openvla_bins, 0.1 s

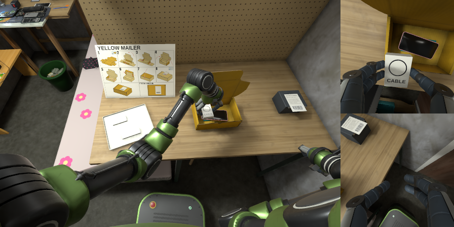R 537 174 639, 41 21 89, 57 70 -43, 30, tips 0 -24 145, 12 22 146, -12 23 146. L 176 -14 806, -1 52 85, 99 -11 8, 45, tips 0 31 145, 12 -30 146, -12 -30 146. Base. Camera 829, 0 -52 -86

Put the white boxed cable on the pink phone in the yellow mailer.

128 128 128 128 128 128 60 128 128 128 128 128 128 128 128 128 141 125 138 128 129 129 61 128 128 128 128 128 128 128 128 128 128 128 128
